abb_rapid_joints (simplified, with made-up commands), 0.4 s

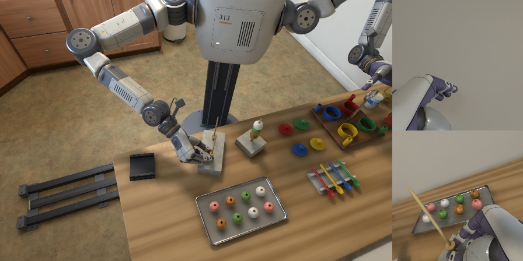R joints 74 55 -99 112 -133 10 -84, 517 -50 67, -12 84 -53, 99 13 -1, 0, tips 15 37 125, 16 57 126, 7 44 71, -10 40 63, -22 39 57. L joints 28 133 -80 141 106 68 55, 371 442 295, 87 -48 -6, -46 -78 -42, 96, tips 15 12 123, 21 -106 124, 4 -106 125, -13 -107 122, -28 -104 102. Torso joints 619. Base. Camera 921 -95 755, -59 -1 -81, -9 99 5
T_ROB_R: MoveAbsJ [73.7,55.0,-99.0,112.4,-132.8,9.7,-83.5], v10, fine, tool0;
T_ROB_R: g_MoveTo 0.0;
T_ROB_R: Set_thumb [15.0,37.4,124.7];
T_ROB_R: Set_index [15.9,57.4,125.6];
T_ROB_R: Set_middle [6.6,43.9,70.9];
T_ROB_R: Set_ring [-9.6,40.1,62.7];
T_ROB_R: Set_little [-21.6,39.2,56.8];
T_ROB_L: MoveAbsJ [28.1,132.6,-79.7,140.6,105.6,68.3,55.4], v10, fine, tool0;
T_ROB_L: g_MoveTo 96.0;
T_ROB_L: Set_thumb [15.0,12.0,123.1];
T_ROB_L: Set_index [21.1,-105.6,124.2];
T_ROB_L: Set_middle [4.0,-106.2,125.3];
T_ROB_L: Set_ring [-12.6,-106.9,121.5];
T_ROB_L: Set_little [-28.1,-104.4,102.2];
Set_torso [618.7];
Set_base [0.0,0.0,0.0];

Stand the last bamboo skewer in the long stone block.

T_ROB_R: MoveAbsJ [77.2,52.3,-99.7,115.1,-136.8,24.3,-84.0], v40, fine, tool0;
T_ROB_R: Set_thumb [15.3,41.1,124.7];
T_ROB_R: Set_index [16.2,55.0,124.9];
T_ROB_R: Set_middle [6.5,43.7,71.4];
T_ROB_R: Set_ring [-9.7,40.2,63.2];
T_ROB_R: Set_little [-21.4,39.2,56.7];
T_ROB_L: MoveAbsJ [28.0,132.1,-80.0,140.4,105.4,68.5,55.1], v10, fine, tool0;
Set_torso [621.0];
Set_base [0.0,0.1,0.0];
